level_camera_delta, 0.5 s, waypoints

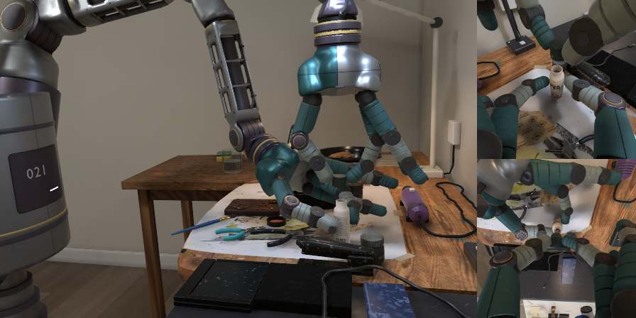R 184 179 753, 0 100 0, 98 0 -20, 22, tips 0 -26 231, 37 132 230, 0 24 234, -37 136 228. L 182 278 760, 49 41 -77, -85 0 -53, 30, tips 0 31 231, 37 -164 207, 0 -28 234, -37 -159 211. Camera 340, -1 19 98, 100 7 0

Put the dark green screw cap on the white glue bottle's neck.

R500500500500500500485t500506498i500500500m500489497r500506496 L500500500500500500479t500486495i500509507m500523491r500502501
